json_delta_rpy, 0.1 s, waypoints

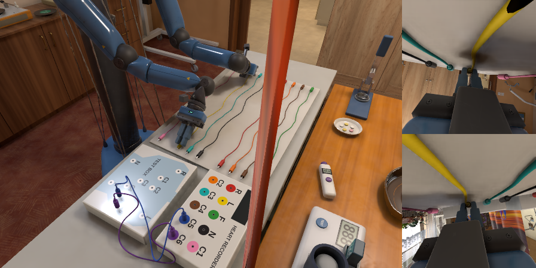R 594 -152 27, 20 -79 -58, 97 25 0, 12. L 487 438 27, -15 81 -57, -98 -19 0, 11. Base. Camera 1128 -612 677, -52 55 -66, 73 68 -1

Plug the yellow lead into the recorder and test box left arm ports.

{"right": {"position": {"x": -0.4, "y": 2.2, "z": 4.7}, "rotation": {"roll": -0.1, "pitch": -0.3, "yaw": 0.4}, "grip": 0.00}, "left": {"position": {"x": 0.9, "y": -2.1, "z": 4.7}, "rotation": {"roll": -0.2, "pitch": 0.0, "yaw": -0.5}, "grip": 0.00}, "base": {"forward": -0.1, "left": 0.0, "turn_left": 0.0}}
